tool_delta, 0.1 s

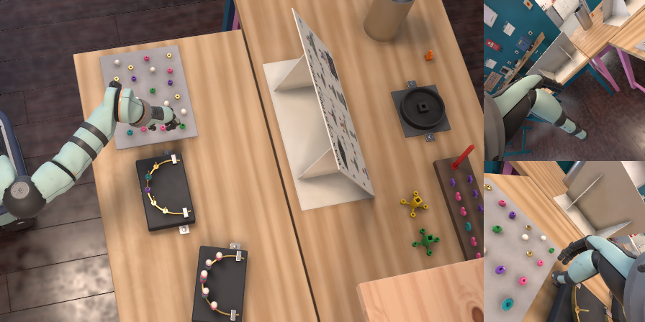R -28 1808 824, 0 100 0, 98 0 21, 22, tips 13 22 104, 20 56 105, 6 57 105. L -310 1559 1346, 0 100 0, -94 0 -34, 81, tips 13 10 103, 18 -89 104, 3 -90 105. Base. Camera 1874, 9 92 38, 100 -9 0

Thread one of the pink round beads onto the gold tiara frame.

R518506518500501499500t500500500m500500500 L500500500500500500500 B500500500
